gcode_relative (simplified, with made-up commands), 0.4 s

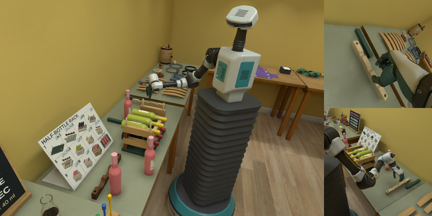R 334 -556 107, -7 0 -100, -6 -100 0, 34, tips 15 22 124, 21 71 125, 4 71 125, -13 72 122, -28 73 110. Base. Camera 845 999 902, -33 -81 -48, -94 34 7

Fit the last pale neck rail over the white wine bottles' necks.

G91 G1 X-6.3 Y-18.0 Z-18.5 A-0.2 B-2.5 C-16.4 S34.1
